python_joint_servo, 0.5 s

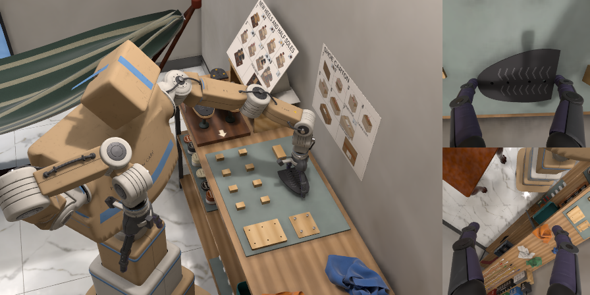R joints 161 30 -117 115 -78 58 77, 279 -238 500, 0 0 -100, 0 100 0, 126, tips 0 -74 146, 0 74 147. L joints 61 46 -80 33 -66 -1 32, 391 547 35, 1 1 -100, -74 67 0, 126, tips 0 74 145, 0 -76 145. Torso joints 593. Base. Camera 818 -795 1619, -35 61 -72, 86 51 1
right.servo_j([2.803, 0.519, -2.045, 2.013, -1.355, 1.015, 1.343])
right.gripper.move(0.126)
right.move_thumb(0.000, -0.074, 0.146)
right.move_index(0.000, 0.074, 0.147)
left.servo_j([1.060, 0.807, -1.394, 0.575, -1.153, -0.023, 0.562])
left.gripper.move(0.126)
left.move_thumb(0.000, 0.074, 0.145)
left.move_index(0.000, -0.076, 0.145)
torso.move(0.593)
base.move(0.000, 0.000, 0.000)

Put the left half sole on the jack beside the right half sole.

right.servo_j([2.803, 0.519, -2.044, 2.014, -1.355, 1.015, 1.344])
left.servo_j([1.074, 0.869, -1.355, 0.696, -1.203, -0.071, 0.618])
left.gripper.move(0.118)
left.move_thumb(0.000, 0.068, 0.148)
left.move_index(0.000, -0.063, 0.149)
